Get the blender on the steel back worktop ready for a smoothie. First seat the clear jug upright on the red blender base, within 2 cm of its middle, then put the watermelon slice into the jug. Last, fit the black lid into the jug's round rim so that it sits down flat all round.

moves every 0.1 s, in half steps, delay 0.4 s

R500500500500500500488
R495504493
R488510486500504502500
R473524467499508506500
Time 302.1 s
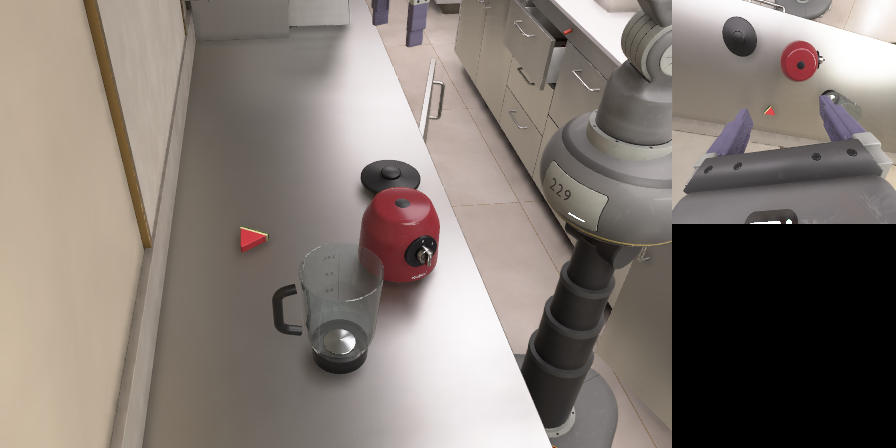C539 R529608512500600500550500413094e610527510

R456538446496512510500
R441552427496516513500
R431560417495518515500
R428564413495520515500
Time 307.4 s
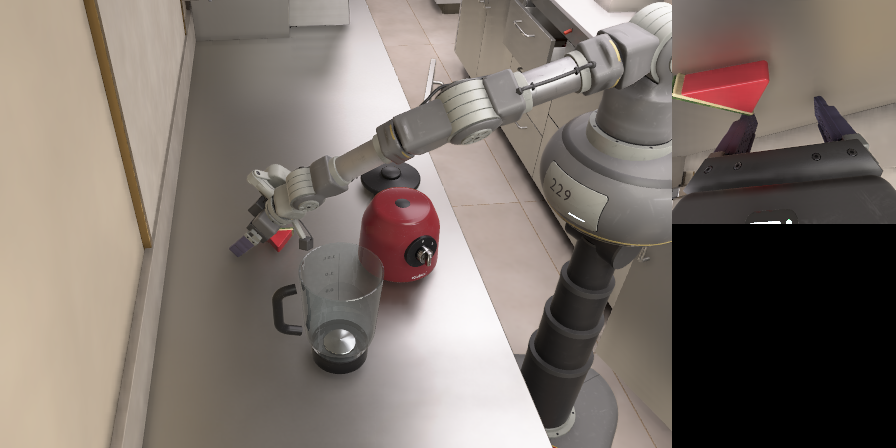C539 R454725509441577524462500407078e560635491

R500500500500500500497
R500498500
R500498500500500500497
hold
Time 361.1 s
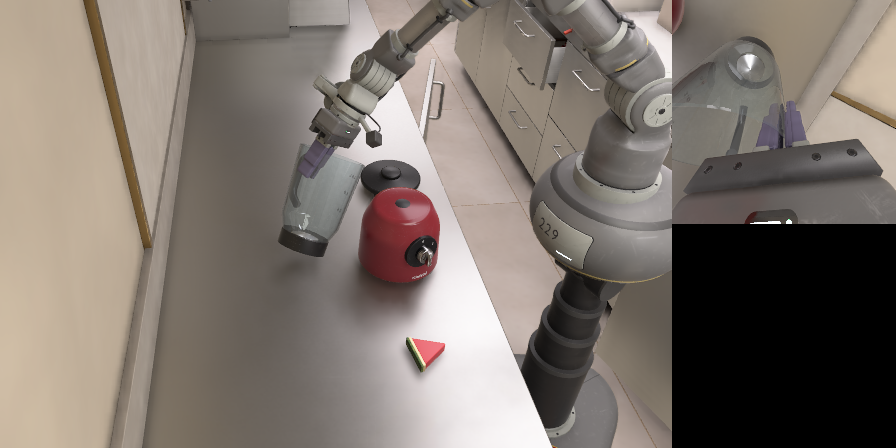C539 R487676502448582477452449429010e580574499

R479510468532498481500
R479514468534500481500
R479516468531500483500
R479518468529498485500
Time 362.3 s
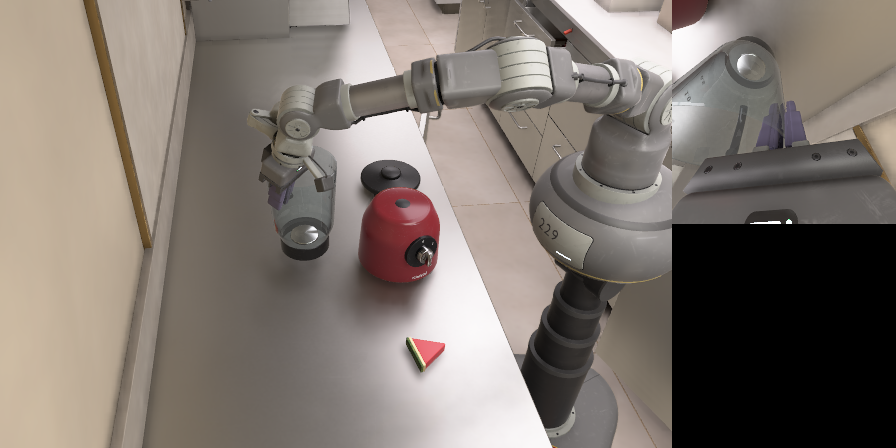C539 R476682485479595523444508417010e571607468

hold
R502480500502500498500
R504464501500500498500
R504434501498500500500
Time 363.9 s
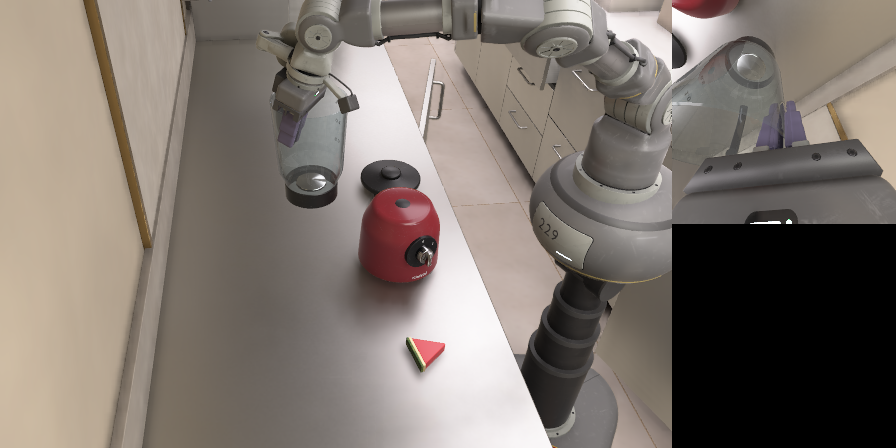C539 R486643484473595513462502407010e589577471

R631512496505462497500
R625514495505466497500
R612514497505470497500
R585512498503476496500
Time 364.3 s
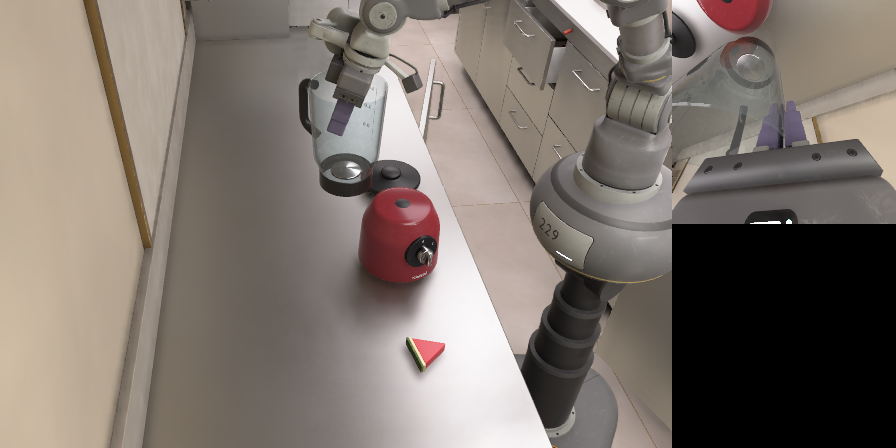C539 R506639483470595507485502401010e605563475

R559508500503484496500
R531502499
R514498500504496501500
hold
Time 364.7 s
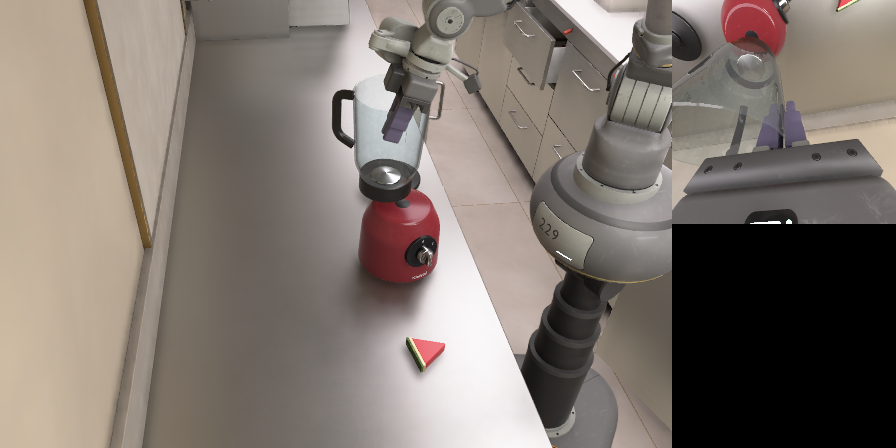C539 R531643482470595500510503401010e626550488

hold
hold
hold
R500496502506500503500
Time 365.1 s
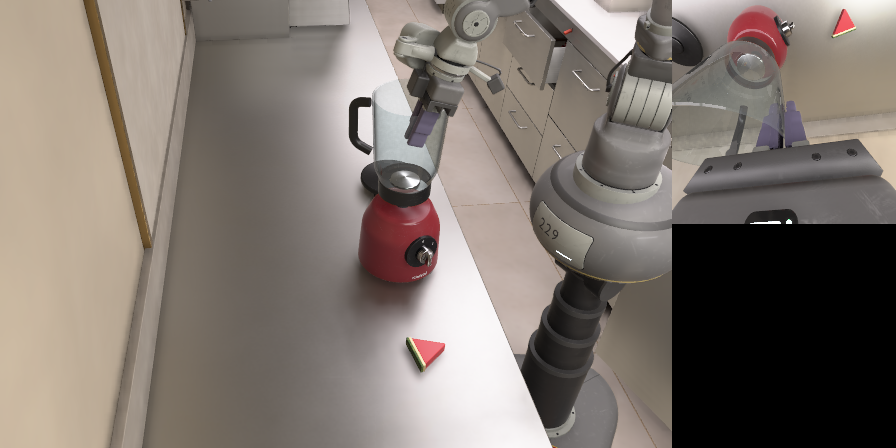C539 R537644482471596498516502401010e628549491

R500500500
R500508500
R500518500502500500500
R500528502
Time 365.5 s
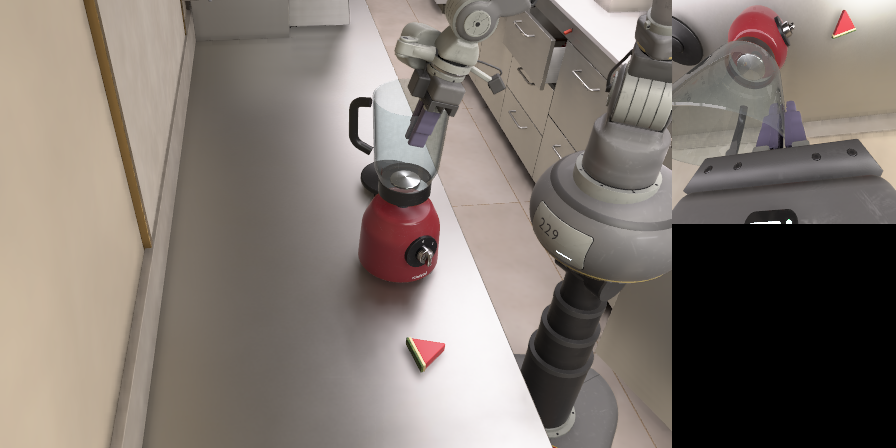C539 R537644482471596498516503401010e628549491

R500528502502500500500
R502520502
R502514502500502500524
hold
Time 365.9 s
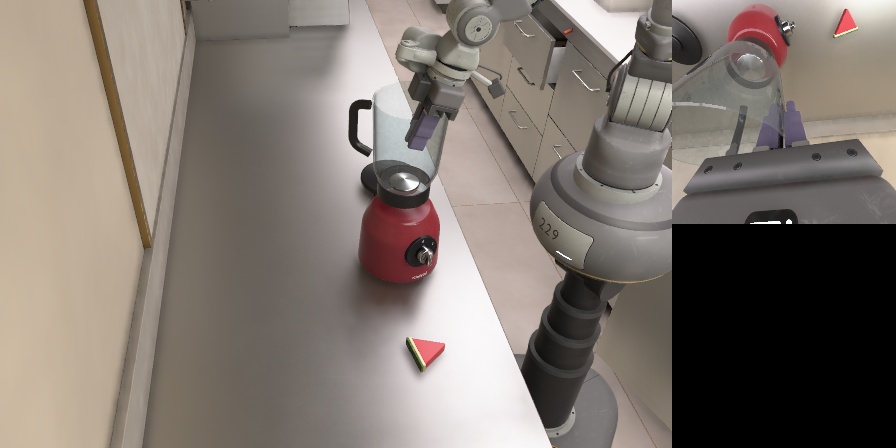C539 R537647482470596498516503401010e627549489

hold
hold
hold
hold
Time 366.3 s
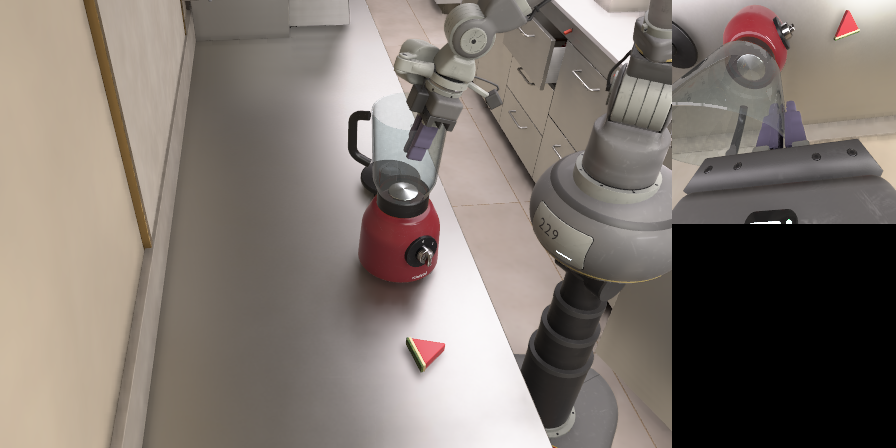C539 R537652482470595496516501401010e625550488

hold
R500500500
hold
hold
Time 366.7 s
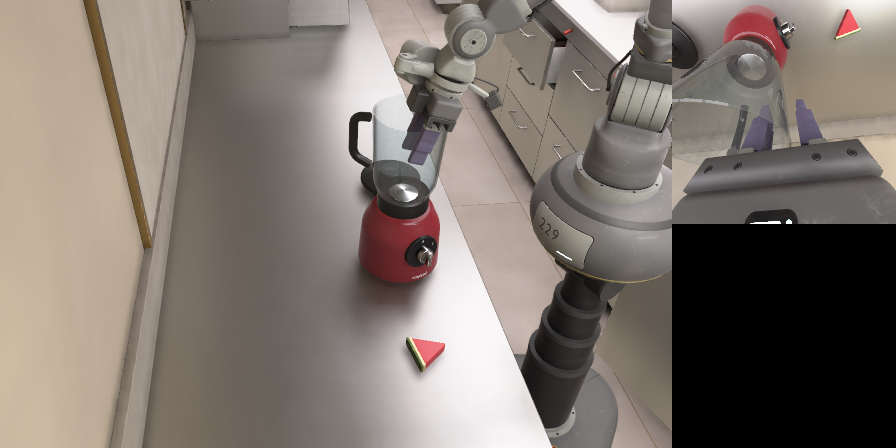C539 R537652482470595497516502401034e625550488

hold
R504488501
R508472501
R514444502
R520422503
R526410502
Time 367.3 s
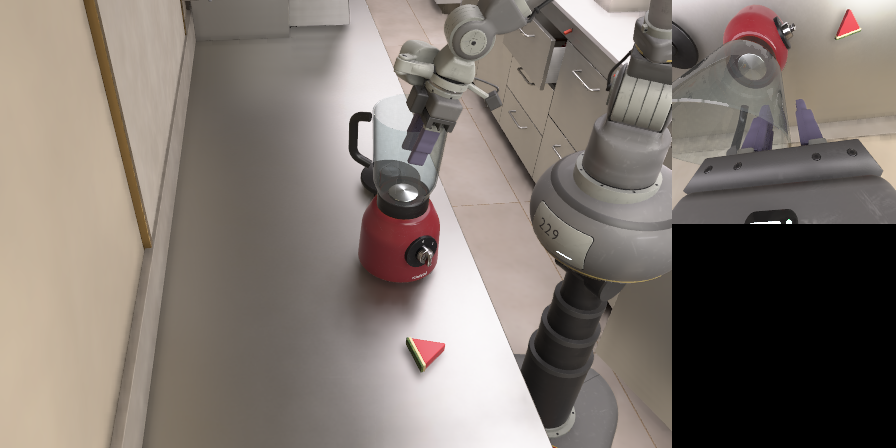C539 R537651482470595498516502401034e626550488

R529410497500498498540
R530430481501498494540
R529456458502498490540
R532490428504498487540
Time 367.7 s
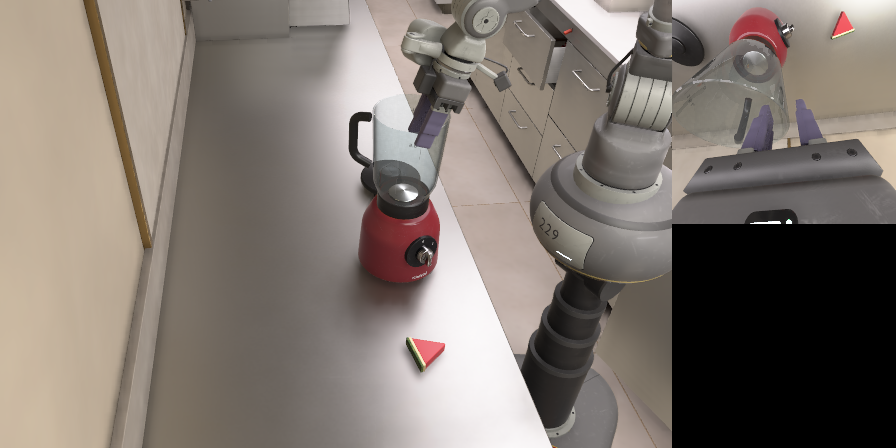C539 R540639482470595497516502401034e633546498

R534514406505496481540
R531542398504494476526e480520389
R521562400504494474500e469532373
R509582408504494474500
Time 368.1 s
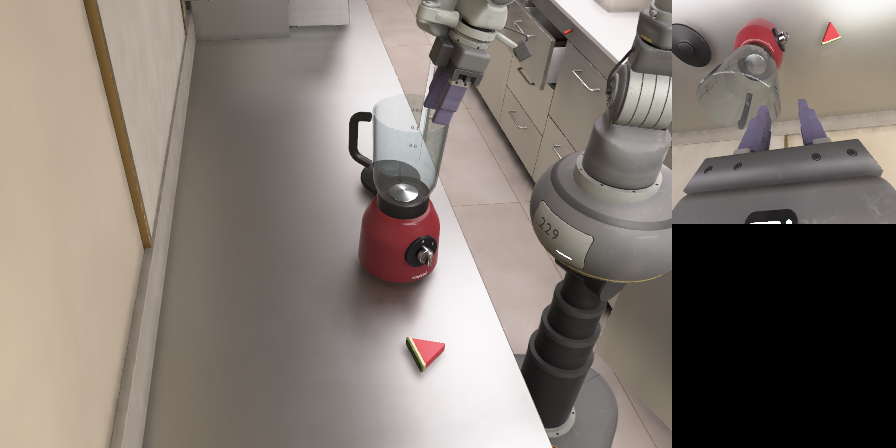C539 R546629476475597498517502401061e636545503

R501594421504494474500
R493602434504496476500
R485606443504496478500
R482610448504496478500
